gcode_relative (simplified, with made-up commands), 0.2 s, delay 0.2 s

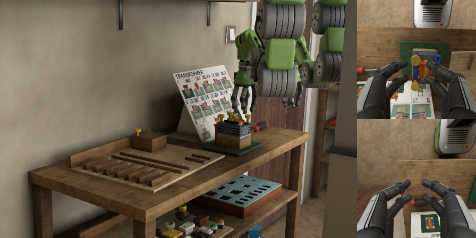R 332 -504 135, 0 0 -100, 0 100 0, 22, tips 18 -19 147, 18 19 147, -18 19 147, -18 -19 146. L 386 -187 153, 0 0 -100, 0 100 0, 36, tips 19 26 146, 18 -26 147, -18 -25 146, -18 26 147. Base. Camera -513 1476 536, 57 -79 -22, -81 -59 2

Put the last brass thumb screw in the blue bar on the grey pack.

T1 G91 G1 X0.0 Y0.0 Z0.0 A0.0 B0.0 C0.0 S22.6
T2 G91 G1 X3.4 Y3.2 Z3.6 A0.1 B0.1 C-2.0 S36.2
